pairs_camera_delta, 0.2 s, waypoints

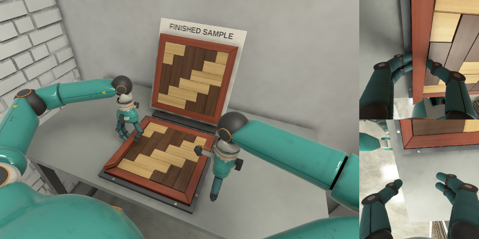R 113 193 629, -3 75 67, 38 -61 70, 70, tips 0 -44 145, 12 43 146, -12 43 147. L -199 75 874, 1 83 56, 93 20 -31, 24, tips 0 21 145, 12 -20 146, -12 -20 146. Base. Camera 680, 3 -75 -66

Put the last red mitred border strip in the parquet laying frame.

R: position x=+0 y=+0 z=+1 rotation rx=-0.1 ry=+0.0 rz=+0.0 grip=+1 thumb thumb_x=+0 thumb_y=+0 thumb_z=+0 index index_x=+0 index_y=+0 index_z=+0 middle middle_x=+0 middle_y=+1 middle_z=+0 | L: position x=+0 y=+0 z=+5 rotation rx=+0.0 ry=+2.9 rz=-4.7 grip=-15 thumb thumb_x=+0 thumb_y=-15 thumb_z=-6 index index_x=+0 index_y=+12 index_z=-4 middle middle_x=+0 middle_y=+12 middle_z=-4
